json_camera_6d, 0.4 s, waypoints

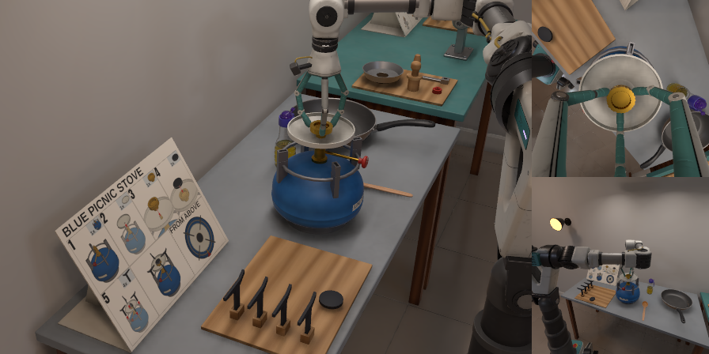R 136 -125 1734, 0 85 53, -2 -53 85, 50, tips 0 -30 198, 27 17 199, -28 16 199. Base. Camera 1089, 1 -85 -53
{"arm": {"position": [0.136, -0.125, 1.734], "rotation": [-1.000, 0.010, -0.013, -0.017, -0.529, 0.848], "gripper": 0.050, "thumb": [0.000, -0.030, 0.198], "index": [0.027, 0.017, 0.199], "middle": [-0.028, 0.016, 0.199]}, "base": [0.000, 0.000, 0.000]}

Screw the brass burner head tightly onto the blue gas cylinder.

{"arm": {"position": [0.136, -0.125, 1.733], "rotation": [-0.500, -0.451, 0.740, 0.866, -0.262, 0.425], "gripper": 0.035, "thumb": [0.000, -0.012, 0.193], "index": [0.002, 0.001, 0.190], "middle": [-0.003, 0.001, 0.190]}, "base": [0.000, 0.000, 0.000]}
